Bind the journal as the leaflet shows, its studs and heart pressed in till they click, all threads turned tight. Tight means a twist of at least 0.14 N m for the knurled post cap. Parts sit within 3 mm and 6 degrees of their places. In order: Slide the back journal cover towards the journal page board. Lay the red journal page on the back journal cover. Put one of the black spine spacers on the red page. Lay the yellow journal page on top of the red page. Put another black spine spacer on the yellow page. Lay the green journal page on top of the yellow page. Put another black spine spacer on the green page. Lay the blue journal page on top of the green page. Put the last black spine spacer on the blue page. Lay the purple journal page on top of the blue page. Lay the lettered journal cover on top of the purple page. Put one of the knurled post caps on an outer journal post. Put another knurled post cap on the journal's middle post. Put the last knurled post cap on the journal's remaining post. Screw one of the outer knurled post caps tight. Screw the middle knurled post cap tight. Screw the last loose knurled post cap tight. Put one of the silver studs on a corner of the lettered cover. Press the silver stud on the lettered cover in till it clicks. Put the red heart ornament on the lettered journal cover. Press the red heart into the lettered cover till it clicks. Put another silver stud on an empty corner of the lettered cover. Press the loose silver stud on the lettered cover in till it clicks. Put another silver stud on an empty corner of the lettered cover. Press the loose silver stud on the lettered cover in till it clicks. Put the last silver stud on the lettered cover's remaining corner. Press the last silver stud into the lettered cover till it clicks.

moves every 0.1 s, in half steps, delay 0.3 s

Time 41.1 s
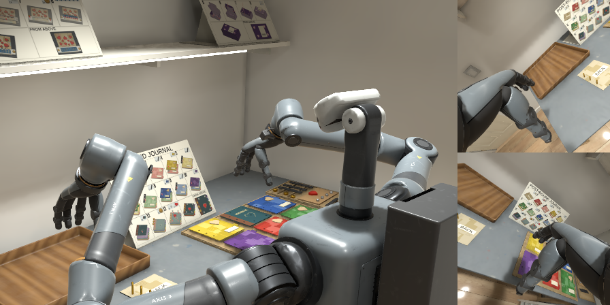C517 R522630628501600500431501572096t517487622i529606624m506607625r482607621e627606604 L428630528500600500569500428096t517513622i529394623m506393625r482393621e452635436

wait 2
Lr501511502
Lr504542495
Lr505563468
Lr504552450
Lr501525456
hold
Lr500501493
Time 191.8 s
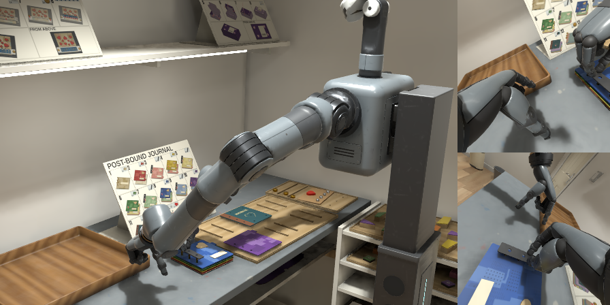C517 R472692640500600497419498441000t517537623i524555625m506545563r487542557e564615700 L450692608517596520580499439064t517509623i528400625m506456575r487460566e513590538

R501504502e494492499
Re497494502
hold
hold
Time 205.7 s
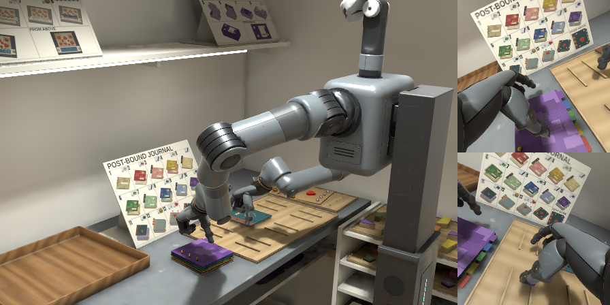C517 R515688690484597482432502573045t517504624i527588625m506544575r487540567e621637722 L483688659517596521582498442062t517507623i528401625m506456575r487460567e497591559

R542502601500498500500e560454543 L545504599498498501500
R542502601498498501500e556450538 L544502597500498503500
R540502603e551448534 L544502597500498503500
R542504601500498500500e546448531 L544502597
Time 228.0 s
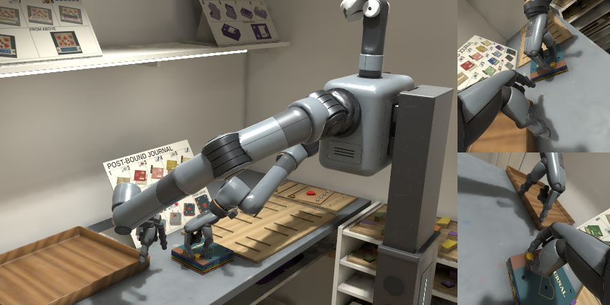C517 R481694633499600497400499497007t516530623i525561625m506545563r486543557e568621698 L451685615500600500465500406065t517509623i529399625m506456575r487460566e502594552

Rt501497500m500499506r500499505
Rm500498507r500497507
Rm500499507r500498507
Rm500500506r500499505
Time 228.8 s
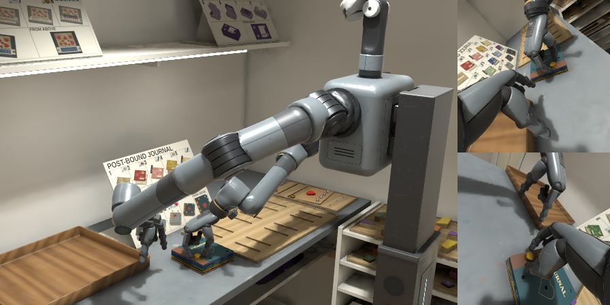C517 R481694633499600497400499497014t517525623i525568625m506543573r487540565e568621698 L451685615500600500465500406065t517509623i529399625m506456575r487460566e502594552

R515472524500510500500
R523474540500518500500
R535482559500526500500
R543492573502534499500e535510553
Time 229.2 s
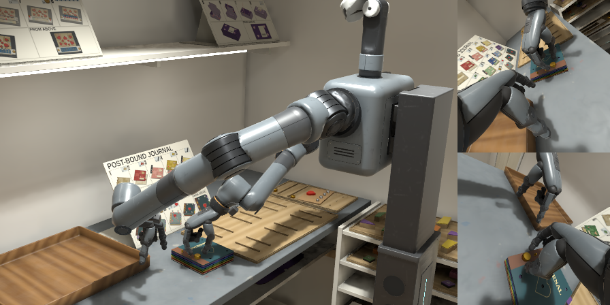C517 R482690634499600497400499499014t517525623i525568625m506543574r487540566e567618703 L451685615500600500465500406065t517509623i529399625m506456575r487460566e502594552

R550498583502538499500e540512553
R552500586502538499500e546514551
R551500587502538499500e549514545
R550500585502540499500e549512541
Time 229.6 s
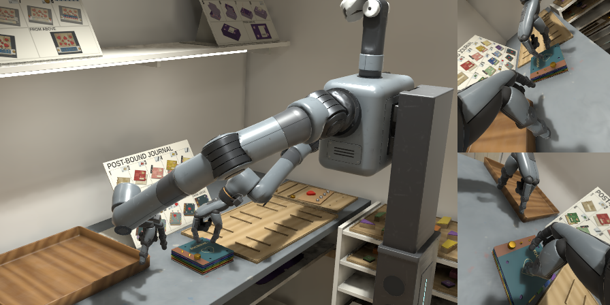C517 R490687648498600498402499520014t517525623i525568625m506543575r487540567e575621714 L451685615500600500465500406065t517509623i529399625m506456575r487460566e502594552

R550502585502540499500e549510538
R551502587502540499500e552508536
R551502587502540499500e553506533
R551502587502538499500e553504530
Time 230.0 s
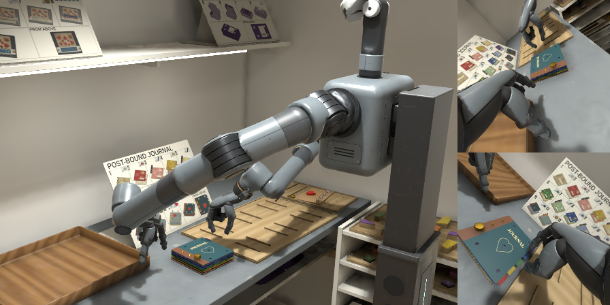C517 R499687664498600498410499544014t517525623i525568625m506543575r487540567e583623721 L451685615500600500465500406065t517509623i529399625m506456575r487460566e502594552

R551502587502538499500e552504529
R551500587502540499500e552502526
R551502584500540497500e550500523
R550502585502540499500e550496523
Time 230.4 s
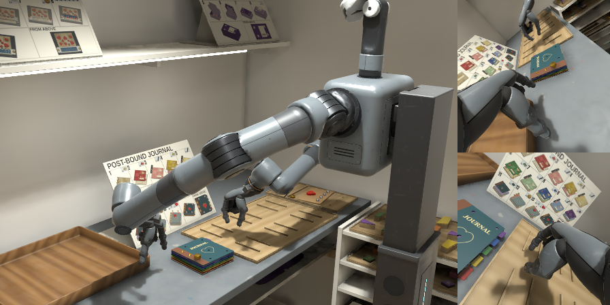C517 R512687685498600500429498570014t517525623i525568625m506543575r487540567e598624731 L451685615500600500465500406065t517509623i529399625m506456575r487460566e502594552

R551502587502540499500
R550500585502538499500
R550500585502538499500
R550500585502538499500e543488517
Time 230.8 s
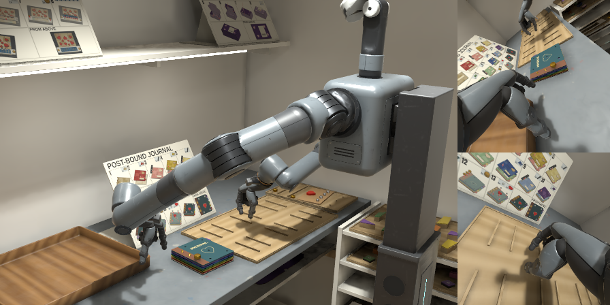C517 R523687704498600501453498588014t517525623i525568625m506543575r487540567e609624736 L451685615500600500465500406065t517509623i529399625m506456575r487460566e502594552

R550502585502538499500e540484517
R550500585502538499500e540486513
R551500584502538499500e538488511
R551500584502538499500e536488511
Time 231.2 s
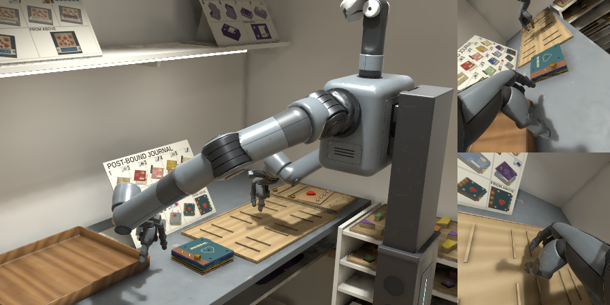C517 R532687720499600502476498597014t517525623i525568625m506543575r487540567e617623738 L451685615500600500465500406065t517509623i529399625m506456575r487460566e502594552

R550500585502540499500e532486509
R550500585502540499500
R548500587502538499500
R550500585502538499500
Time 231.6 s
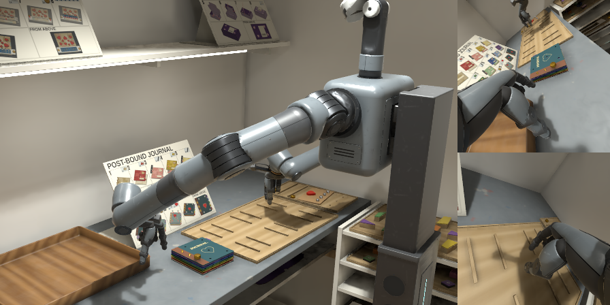C517 R545687741500600503509497600014t517525623i525568625m506543575r487540567e628619742 L451685615500600500465500406065t517509623i529399625m506456575r487460566e502594552

R550500585500538500500e520484507
R550500585500538500500e517482510
R548500587502538499500e510486507
R550500585502538499500
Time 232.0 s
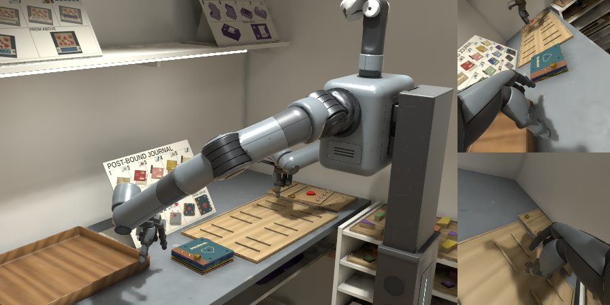C517 R556687760501600503537497593014t517525623i525568625m506543575r487540567e633616743 L451685615500600500465500406065t517509623i529399625m506456575r487460566e502594552

R546502578502534499500
R540508565502530499500
R529510551500522500500
R518512534500514500500
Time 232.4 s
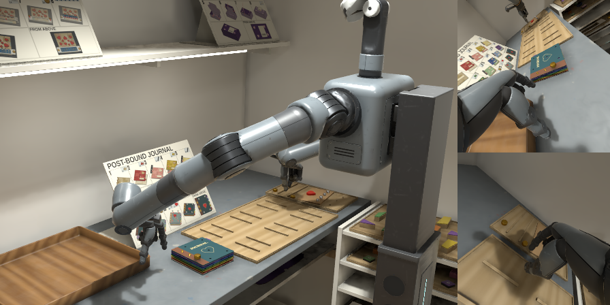C517 R566687778502600503562496579014t517525623i525568625m506543575r487540567e635614744 L451685615500600500465500406065t517509623i529399625m506456575r487460566e502594552

R509512516502508499500
R502510503
hold
hold
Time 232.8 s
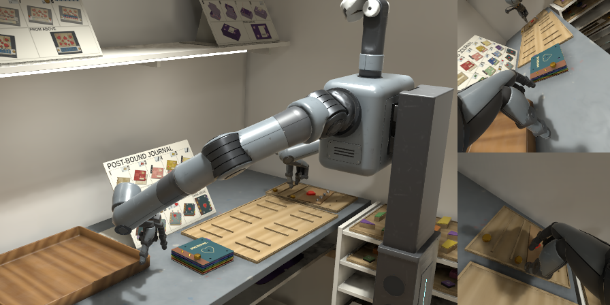C517 R572689787503600502572496569014t517525623i525568625m506543575r487540567e635614744 L451685615499600500465500406065t517509623i529399625m506456575r487460566e502594552

hold
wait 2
R504506505
R506512511
R509522518
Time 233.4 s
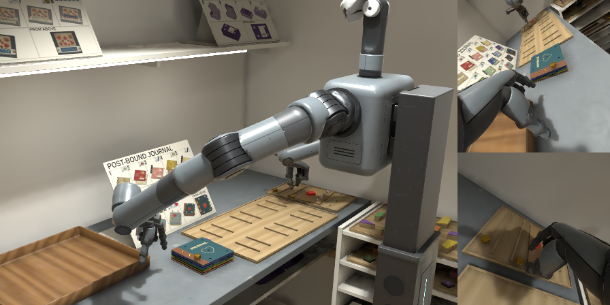C517 R572691788503600503573496568014t517525623i525568625m506543575r487540567e634615743 L451685615500600500465500406065t517509623i529399625m506456575r487460566e502594552

R511528522
R509528518
R506524511500500503500e496502501
R502518503
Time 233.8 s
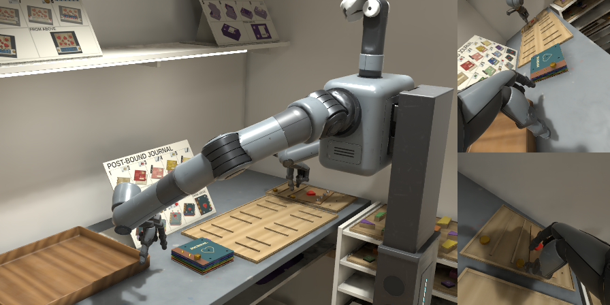C517 R574694791504600503573495568014t517525623i525568625m506543575r487540567e633616743 L451685615500600500465500406065t517509623i529399625m506456575r487460566e502594552

R501514502
R501510502
R505510506
R508510511
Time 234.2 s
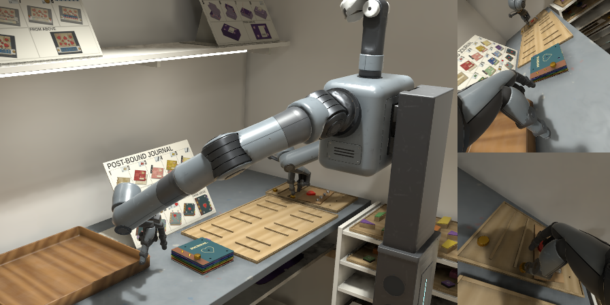C517 R575699793502600503573496568014t517525623i525568625m506543575r487540567e633616743 L451685615500600500465500406065t517509623i529399625m506456575r487460566e502594552

R512510516t501500501
R516510518
R516510518t503504500
R515508516t503506500
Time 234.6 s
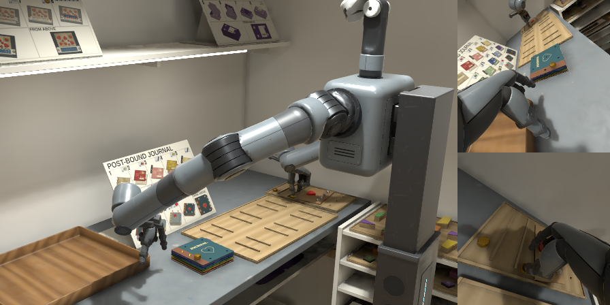C517 R575699794502600503573497568017t515522623i525568625m506543575r487540567e633616743 L451685615499600500465500406065t517509623i529399625m506456575r487460566e502594552

R514504515t503507499
R508496507t503508499
R500488497t502507499
R491482484t500501500
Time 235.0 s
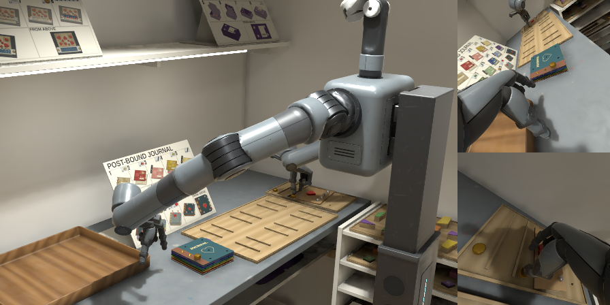C517 R577699797501600502573498568019t516520624i525568625m506543575r487540567e634615743 L451685615500600500465500406065t517509623i529399625m506456575r487460566e502594552

R485480476t499498500
R486486478
R490492487t499498500
R495498494 L500500500
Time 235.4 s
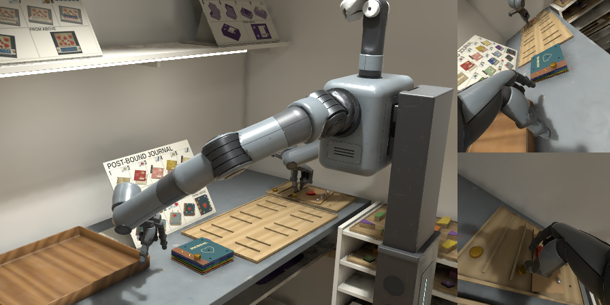C517 R577697797502600502573497568011t518528623i525568625m506543575r487540567e635615744 L451685616500600500465500406065t517509623i529399625m506456575r487460566e502594552

hold
hold
hold
hold
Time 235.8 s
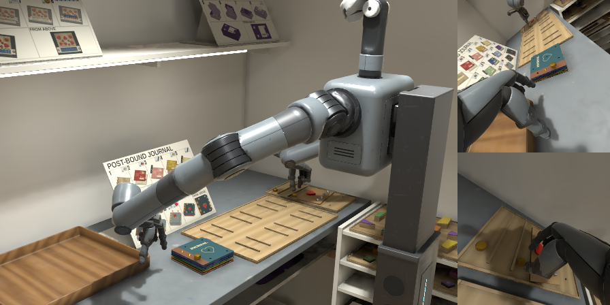C517 R575694793502600503573497568014t517525623i525568625m506543575r487540567e634615743 L451685615500600500465500406065t517509623i529399625m506456575r487460566e502594552

R499506498
R496512498
R495520496500500497500
R495524496
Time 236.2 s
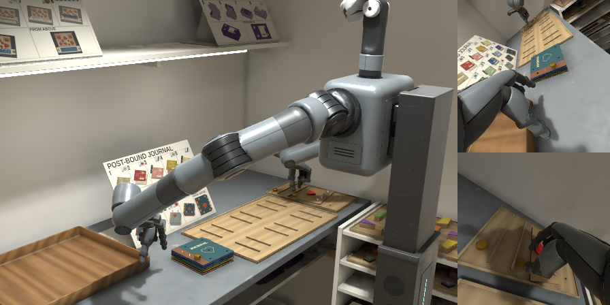C517 R575695793502600503573497568014t517525623i525568625m506543575r487540567e634615743 L451685615500600500465500406065t517509623i529399625m506456575r487460566e502594552

R496524495e489506498
R499518498
R500514500
R500510500
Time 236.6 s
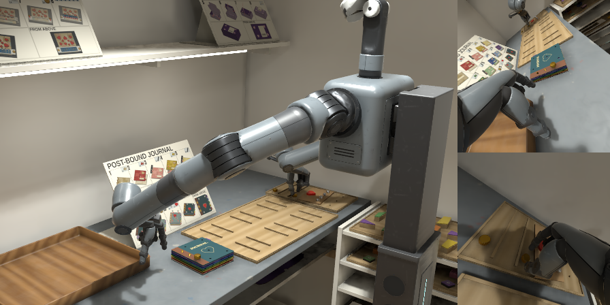C517 R574700792504600503573495568014t517525623i525568625m506543575r487540567e631617742 L451685615500600500465500406065t517509623i529399625m506456575r487460566e502594552

R500504500
hold
Rt500502500i500497500
Rt500504500i500495500
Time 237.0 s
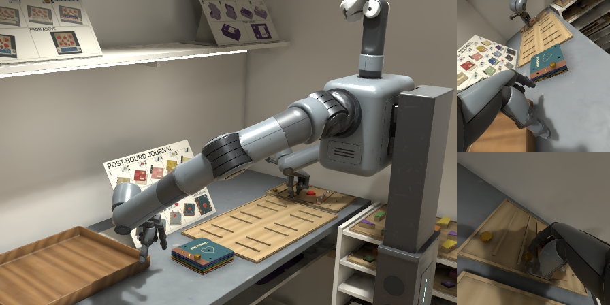C517 R574701792503600503573496568014t517525623i525568625m506543575r487540567e630618742 L451685615499600500465500406065t517509623i529399625m506456575r487460566e502594552

Rt500504500
Rt500504500i499495500
Rt500504500i499495500
Rt500504500i499495500
R503504500t500505500i500498500
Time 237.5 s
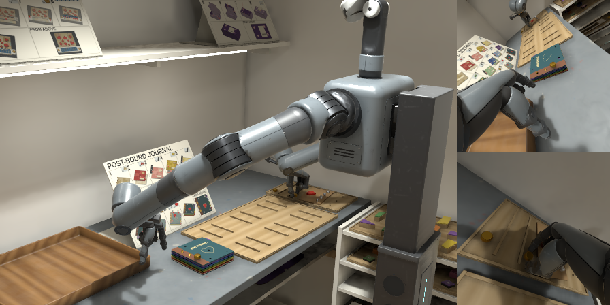C517 R574701792503600503573496568010t517527623i525564625m506543575r487540567e630618742 L451685615500600500465500406065t517509623i529399625m506456575r487460566e502594552

Rt501504499i500496499
Rt501508498i499492497m500500498r500500498
Rt501511497i499489496m500500497r500500497
hold
Rt501512497i499490496m500500497r500500497
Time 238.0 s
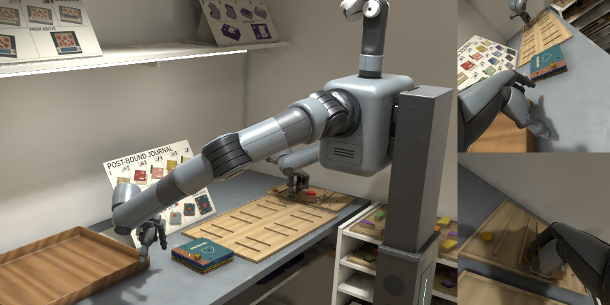C517 R573701792503600503573496568007t517529624i525560625m506543574r487540567e631618742 L451685615500600500465500406065t517509623i529399625m506456575r487460566e502594552

Rm500500497r500500497
R503502500m500500497
R503498500i499490497m500500497r500500497 L501498502
R502488499
